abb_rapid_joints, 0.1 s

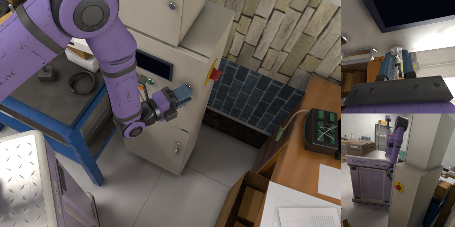R joints 73 60 -9 121 -1 -91 -83, 340 -708 935, 22 -98 0, 1 0 100, 20. Camera -94 -480 1726, 43 -18 -88, -31 -95 5
MoveAbsJ [73.4,60.1,-8.9,121.3,-0.6,-91.4,-82.7], vmax, fine, tool0;
g_MoveTo 19.9;

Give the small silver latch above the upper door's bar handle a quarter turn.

MoveAbsJ [73.5,59.9,-9.4,122.8,-1.1,-92.1,-82.6], vmax, fine, tool0;
